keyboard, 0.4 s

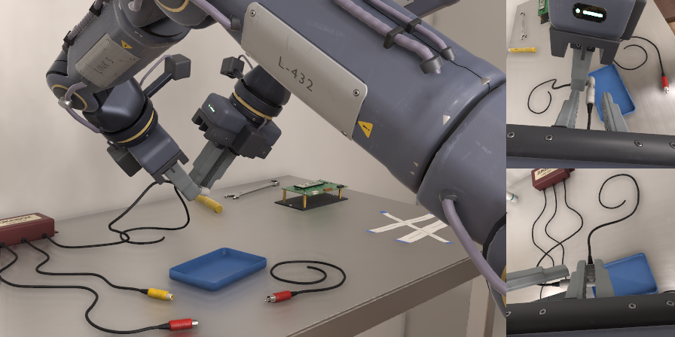R -64 235 990, -52 84 13, 69 34 64, 10. L -82 227 949, 43 68 59, 53 33 -78, 30. Camera 361, 1 21 98, 100 -4 0

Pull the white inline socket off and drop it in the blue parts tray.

R> x10 L> d3 f4 w2 x30
